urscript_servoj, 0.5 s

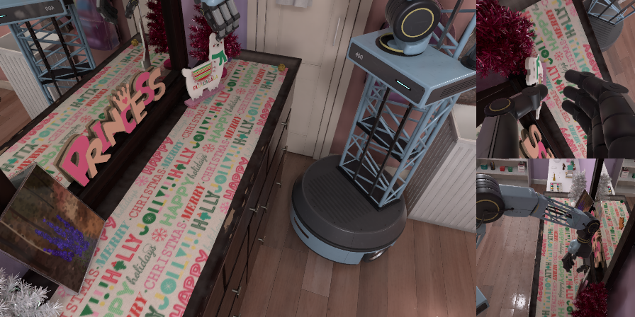R joints 31 26 8 98 -13 67 -124, 603 -298 288, -22 -6 -97, -28 96 0, 25, tips 0 -25 175, 30 23 178, 0 23 178, -30 23 178. Torso joints 604. Camera 1032 700 779, -31 -62 -72, -89 45 0
servoj([0.5415, 0.4530, 0.1384, 1.7029, -0.2199, 1.1759, -2.1607])
rq_move(212)
set_thumb([0.000, -0.025, 0.175])
set_index([0.030, 0.023, 0.178])
set_middle([0.000, 0.023, 0.178])
set_ring([-0.030, 0.023, 0.178])
set_torso([0.604])

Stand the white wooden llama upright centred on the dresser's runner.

servoj([0.5956, 0.4956, 0.1169, 1.6396, -0.2555, 1.1971, -2.2540])
rq_move(201)
set_thumb([0.000, -0.028, 0.176])
set_index([0.030, 0.026, 0.178])
set_middle([0.000, 0.026, 0.178])
set_ring([-0.030, 0.026, 0.178])
